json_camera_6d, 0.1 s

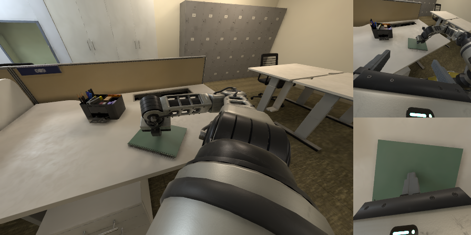R -80 70 540, -2 47 88, 100 -3 3, 0. L -353 67 57, 39 -17 91, 91 26 -34, 110. Camera 396, 0 -82 -58
{"right": {"position": [-0.080, 0.070, 0.540], "rotation": [-0.038, -0.881, 0.471, 0.999, -0.026, 0.033], "gripper": 0.000}, "left": {"position": [-0.353, 0.067, 0.057], "rotation": [0.175, -0.951, -0.256, 0.906, 0.257, -0.337], "gripper": 0.110}}

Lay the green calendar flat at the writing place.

{"right": {"position": [-0.093, 0.045, 0.525], "rotation": [-0.033, -0.882, 0.471, 0.999, -0.018, 0.038], "gripper": 0.000}, "left": {"position": [-0.353, 0.067, 0.056], "rotation": [0.175, -0.951, -0.256, 0.906, 0.257, -0.337], "gripper": 0.110}}
